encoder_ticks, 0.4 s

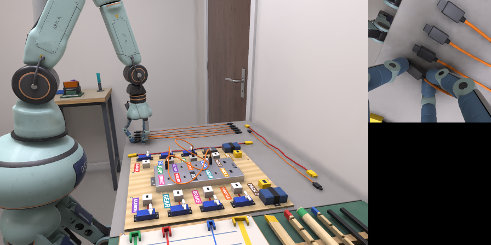R joints -13 16 142 -6 14 17, 276 70 16, 1 1 -100, 100 2 1, 17, tips 0 -37 146, 3 2 148, -8 3 147. Torso joints 270. Base. Camera 302 -831 367, 15 94 -31, 98 -17 -4
1903,2228,3660,1981,2208,2241,17,0,-37,146,3,2,148,-8,3,147,270,0,0,2048

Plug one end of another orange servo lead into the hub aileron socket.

1905,2233,3661,1976,2205,2246,19,0,-38,146,7,4,147,-7,4,146,270,0,0,2048
